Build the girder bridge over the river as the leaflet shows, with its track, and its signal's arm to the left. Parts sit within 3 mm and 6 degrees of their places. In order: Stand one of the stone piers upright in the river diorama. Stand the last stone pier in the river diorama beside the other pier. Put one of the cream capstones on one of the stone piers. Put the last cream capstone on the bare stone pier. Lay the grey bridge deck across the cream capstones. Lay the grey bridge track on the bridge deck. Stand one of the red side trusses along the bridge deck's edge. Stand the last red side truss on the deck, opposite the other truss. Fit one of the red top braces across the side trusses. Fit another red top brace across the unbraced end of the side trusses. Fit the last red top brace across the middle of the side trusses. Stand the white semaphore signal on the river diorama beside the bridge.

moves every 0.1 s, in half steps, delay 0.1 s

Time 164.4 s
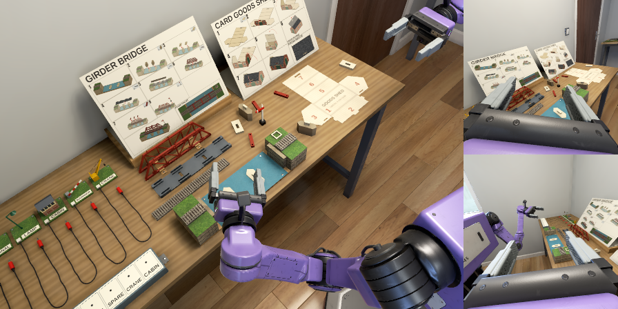C554 R595652439417509444444495583094e699633411 L485671364496509599593536501094e538732321

hold
B500500503
B500500510
B500500520
L498500499 B500500530
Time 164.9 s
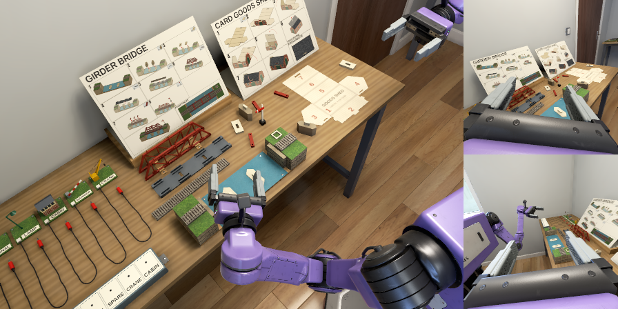C554 R592652439419509442442495581094e696633413 L484671361493509599593536503094e537732319

R497500498 B500500540
L498500496 B500500549
R497500498 B500500557
B500500563
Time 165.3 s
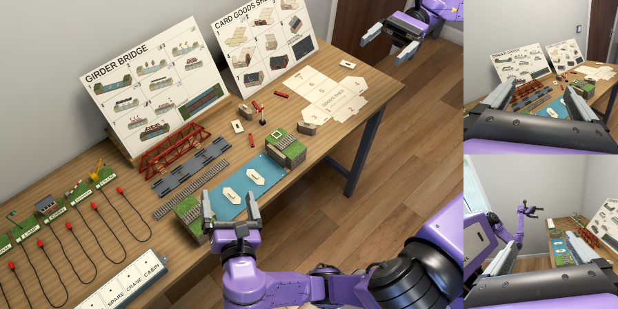C554 R577652435426509433433495574094e686633420 L479671345482509598592536513094e537732311

B500500570
B500500575
R499500499 L500500497 B500500579
B500500581
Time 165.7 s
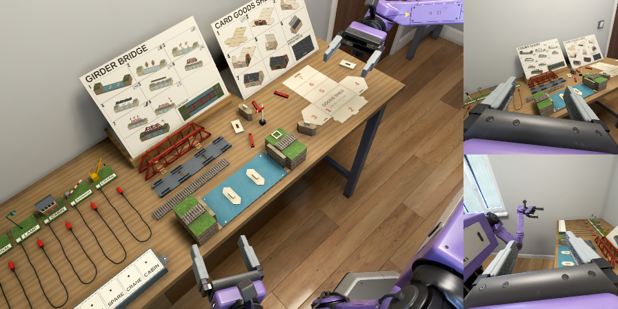C554 R549652421444509418417495556094e656633433 L475671311460509591586536535094e540732290

L500500497 B500500583
B500500584
B500500583
B500500581
